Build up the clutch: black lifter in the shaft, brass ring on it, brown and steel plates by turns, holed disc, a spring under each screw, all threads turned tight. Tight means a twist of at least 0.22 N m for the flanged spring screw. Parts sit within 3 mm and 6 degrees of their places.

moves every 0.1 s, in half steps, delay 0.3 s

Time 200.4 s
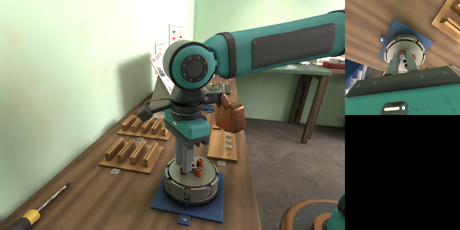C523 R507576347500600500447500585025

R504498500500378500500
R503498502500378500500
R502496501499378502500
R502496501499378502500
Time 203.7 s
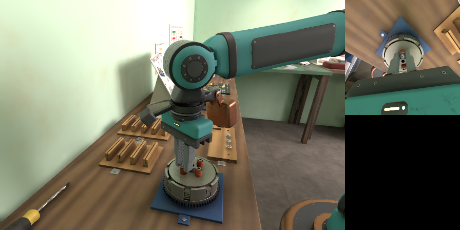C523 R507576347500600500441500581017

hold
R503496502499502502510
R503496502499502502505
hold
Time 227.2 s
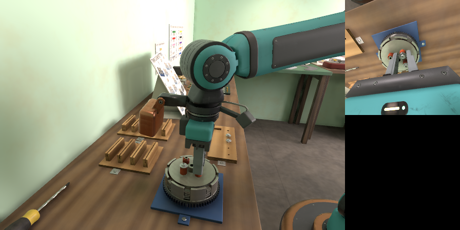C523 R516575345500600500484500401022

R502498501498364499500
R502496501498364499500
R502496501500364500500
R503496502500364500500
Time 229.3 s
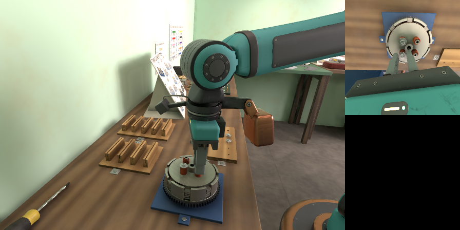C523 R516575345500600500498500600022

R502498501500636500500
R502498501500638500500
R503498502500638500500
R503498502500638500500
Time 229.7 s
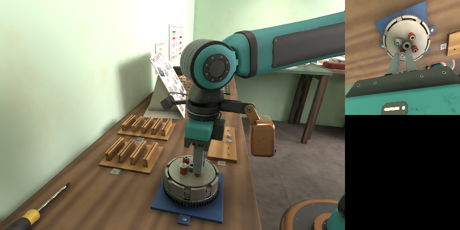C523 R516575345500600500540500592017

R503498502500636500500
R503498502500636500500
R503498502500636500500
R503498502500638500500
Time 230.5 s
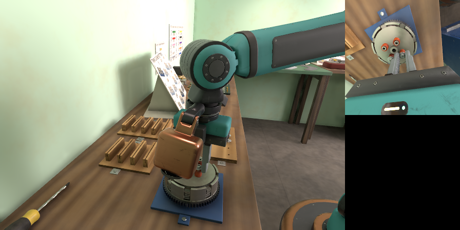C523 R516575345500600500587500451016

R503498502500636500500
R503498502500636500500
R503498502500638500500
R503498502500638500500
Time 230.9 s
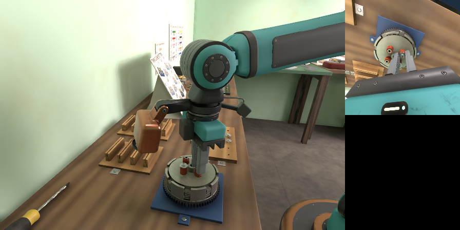C523 R516575345500600500522500403016

R503498502500638500500
R504498500500636500500
R504498500500636500500
R504498500500636500500
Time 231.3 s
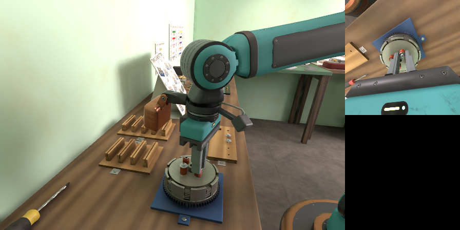C523 R516575345500600500442500418016

R504498500500636500500
R503498502500636500500
R503498502500638500500
R502498501500638500500
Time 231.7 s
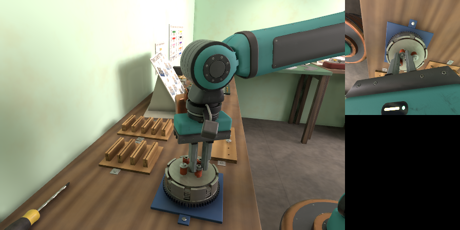C523 R516575345500600500401500488016

R502498501500630500500
R502498501500590500500
R502498501500546500500
hold
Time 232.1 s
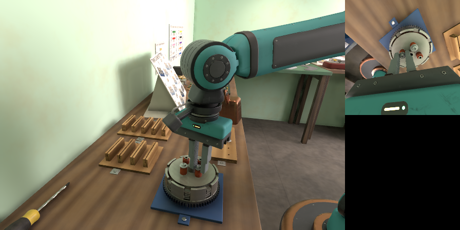C523 R516576345500600500424500565016

hold
hold
hold
hold
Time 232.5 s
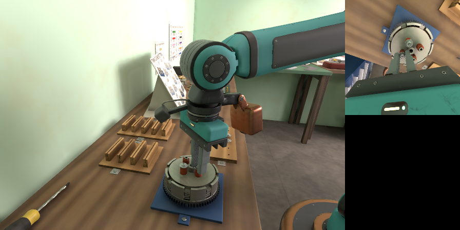C523 R516576345500600500456500590016

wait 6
R502498501500454500510
R502498501500406500506
R502498501500372500500
R503496502500364500500
R504496500499364502500
R504496500499362502500
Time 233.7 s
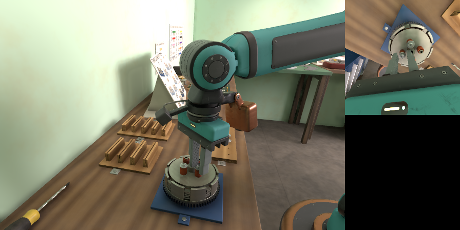C523 R516576345500600500437500577022

R503496499500362500500
R502496501500362500500
R502498501500364500500
R503498502499364502500
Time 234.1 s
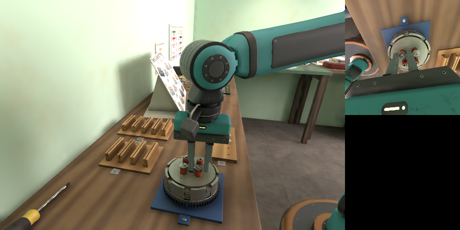C523 R516576345500600500400500505022

R503498502499364502500
R502496501499364502500
R502496501500364500500
R502496501500362500500
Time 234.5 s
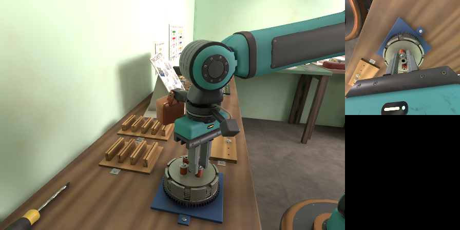C523 R516576345501600500429501430022

R503498502500362500500
R503498502500364500500
R503498502500364500500
R502496501498364499500
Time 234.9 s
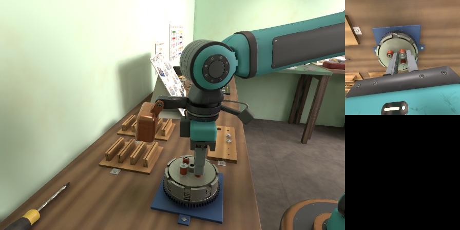C523 R516576345500600500505500400022

R502496501498362499500
R502496501498364499500
R502498501500364500500
R502498501500364500500
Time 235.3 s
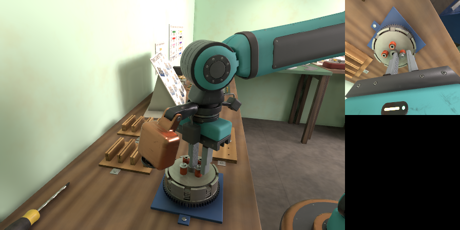C523 R516576345500600501577500436022

R502498501500362500500
R503496499498362499500
R504496500498364499500
R503496502500364500500
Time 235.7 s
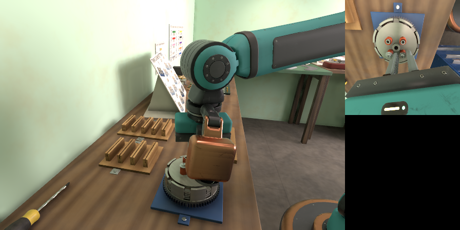C523 R516576345500600500599500514022

R502498501500364500500
R502498501500370500500
R502498501501410498500
R502498501502454501500
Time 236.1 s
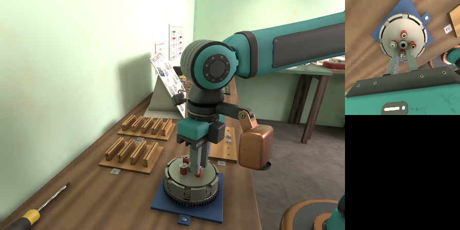C523 R516576345500600500556500583022

hold
R503496499500498500500
hold
hold
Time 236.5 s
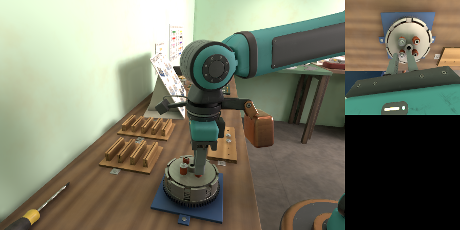C523 R516576345500600500499500600022

R503498502500546500478
R503498502500594500500
R503498502500628500500
R503498502500636500500
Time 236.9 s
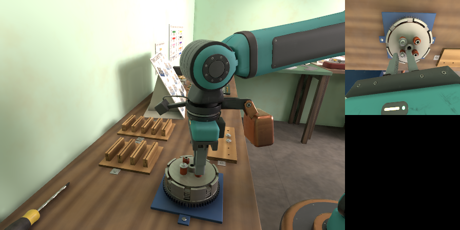C523 R516575345500600500498500600022

R503498502500638500500
R503498502500638500500
R503498502502638501500
R503498502502638501500
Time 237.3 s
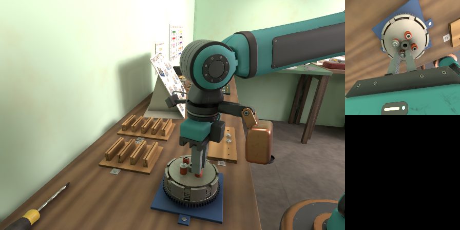C523 R516576345500600500558500582017

R503498502500638500500
R503498502500638500500
R503498502500638500500
R503498502502638501500
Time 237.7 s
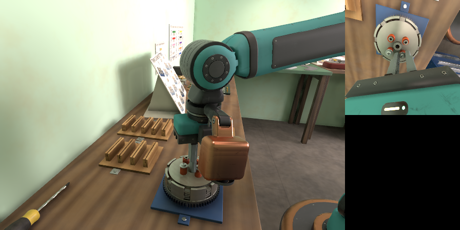C523 R516576345500600500599500512017

R503498502502638501500
R503498502502638501500
R503498502500638500500
R503498502500638500500
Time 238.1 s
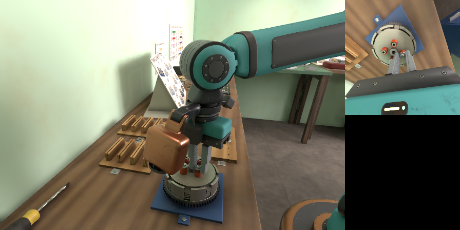C523 R516576345500600500575500434017

R503498502502638501500
R503498502502638501500
R503498502500636500500
R503498502500636500500
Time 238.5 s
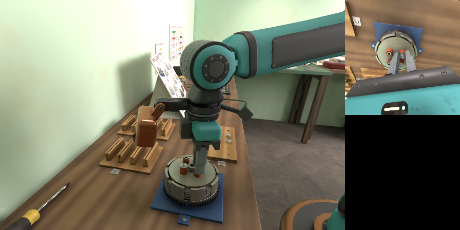C523 R516576345500600500502500400017

R503498502501636498500
R503498502501638498500
R503498502500638500500
R503498502500636500500
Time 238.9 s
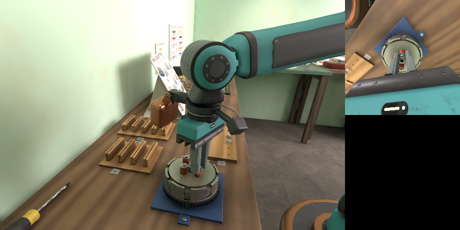C523 R516576345500600500427500432017

R503498502500636500500
R503498502500636500500
R503498502500638500500
R503498502500630500500
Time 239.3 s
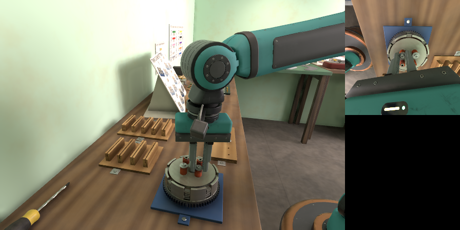C523 R516576345500600500400500509017

R503498502500590500500
R503498502498546499500
hold
hold
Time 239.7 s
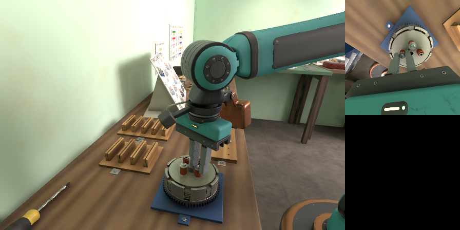C523 R516576345499600500439499579017

hold
hold
hold
hold
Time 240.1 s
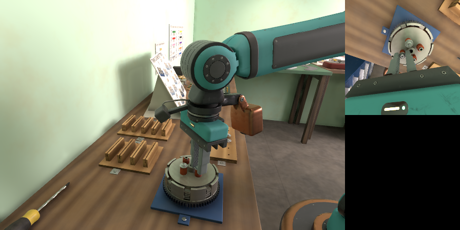C523 R516576345500600500456500590017

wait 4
R503498502500452500510
R503498502500408500505
R502498501500372500500
R502496501502366501500
R503496499502366501500
R503496499502366501500
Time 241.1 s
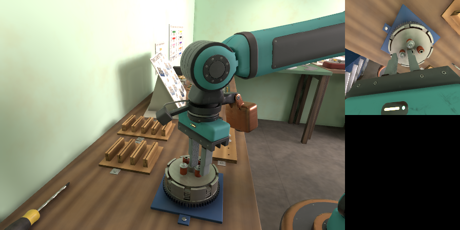C523 R516576345500600500437500578022

R503498499500366500500
R502498501500366500500
R503498502500366500500
R503496502500372500500
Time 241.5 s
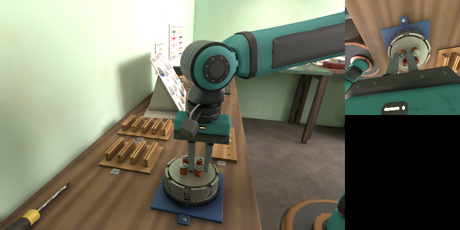C523 R516576345500600500400500507022

R503496502500410500500
R502496501499454502500
R502498501
hold
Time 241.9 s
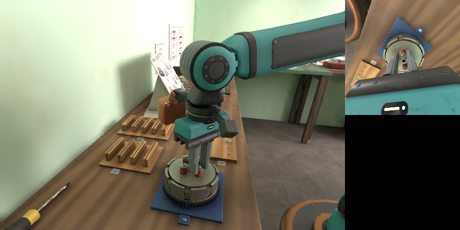C523 R516576345500600500426501433022

hold
R502496501500546500478
R502496501500592500500
R503496502500626500500
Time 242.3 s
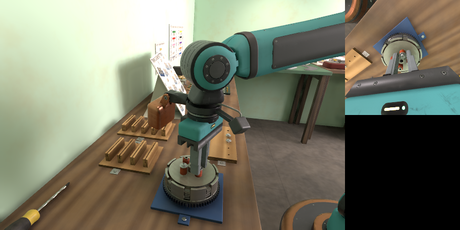C523 R516576345500600500441500419022

R503496502500634500500
R503496502500636500500
R503496502500636500500
R503496502500634500500
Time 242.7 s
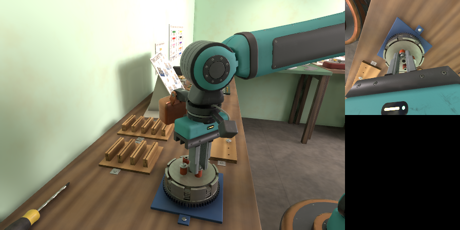C523 R516576345500600500413500451017

R503496502500634500500
R503496502500634500500
R503496502500628500500
R503496502500590500500
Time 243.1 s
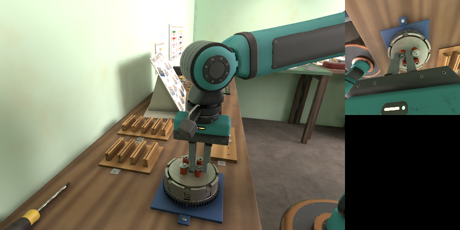C523 R516576345500600500405500530017

hold
hold
R502496501500504500500
hold
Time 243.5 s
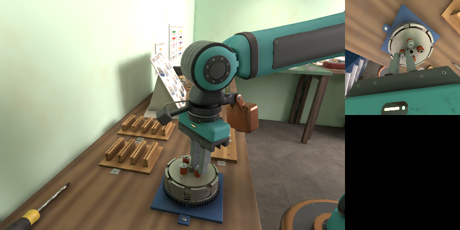C523 R516576345500600500450500587017

hold
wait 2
R502496501500502500510
R502496501500502500505
R502494501
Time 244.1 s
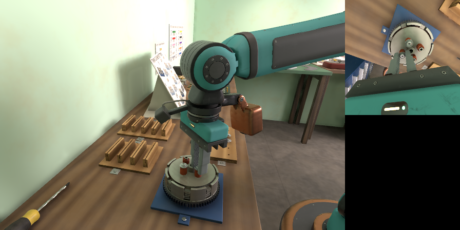C523 R516576345500600500455500590017

R503480502
R506466506499496502506
R518462528499480502500
R532470551500460500500
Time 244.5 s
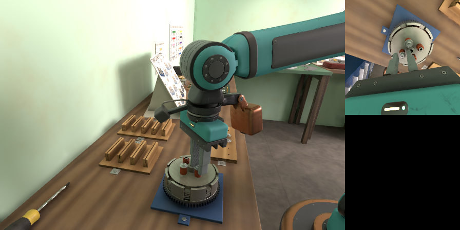C523 R516576345500600500456500590022

R541484571500430500500
R546494577500406500500
R545504578500390500500
R548506578502384501500
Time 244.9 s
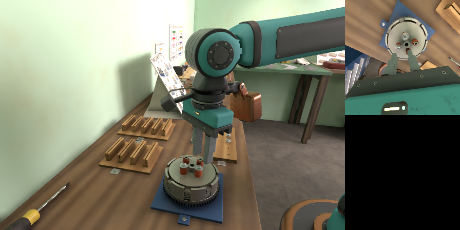C523 R519570351500600500443500582028

R545510578502382501500
R546510577502382501500
R546510577500384500500
R546508577500384500500
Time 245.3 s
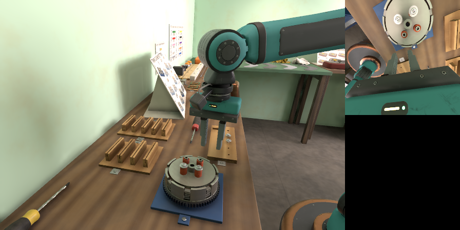C523 R526571364500600500405500531028

R546510577502384501500
R544508577502382501500
R545510575502382501500
R545510575500382500500
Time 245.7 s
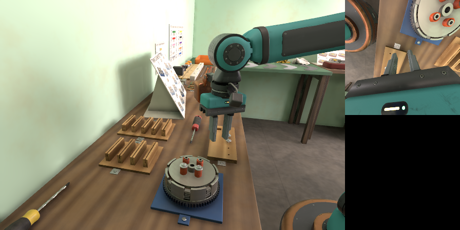C523 R534573378500600499408500461028

R546512577500382500500
R546516577500386500500
R547524579502396501500
R545534575502414501500
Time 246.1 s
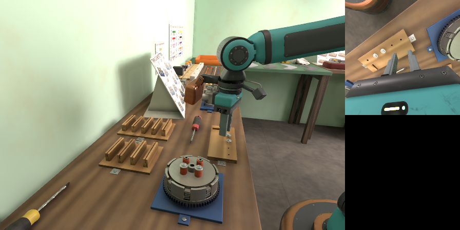C523 R541576391500600500456500410028

R532540554500444500500
R520538529
R506524509500492500500
R503512502
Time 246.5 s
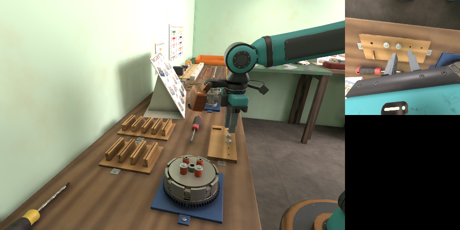C523 R549581404500600500515500401028

hold
hold
hold
hold
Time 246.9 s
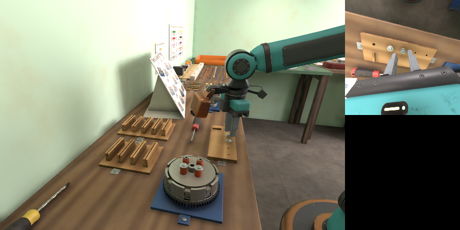C523 R550585407500600500522500403028

hold
R501498498
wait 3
R499504497
R498512496
R497524498
R498532499
R501534498500498500500
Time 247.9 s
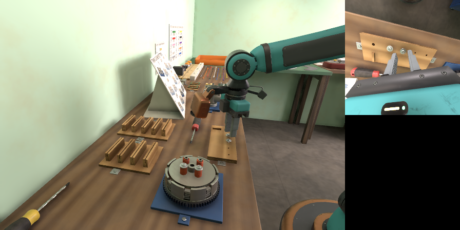C523 R550586406500600500522500402028

R501530498
R501518498
R502508501
hold
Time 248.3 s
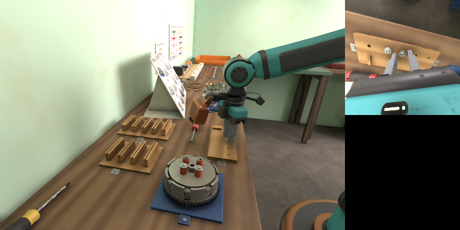C523 R549591406500600500523500403028

hold
R503498499500500500472
hold
hold
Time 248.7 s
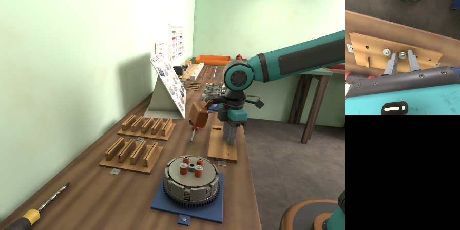C523 R549593406500600500523500403028

hold
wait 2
R500480500
R501462498
R499442494500498500500
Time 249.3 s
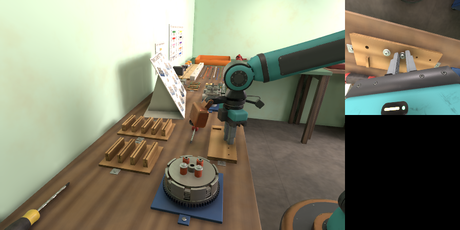C523 R550593406500600500523500403017

R496432488500492500500
R483436470500466500500
R472446451500436500500
R465460440500410500500
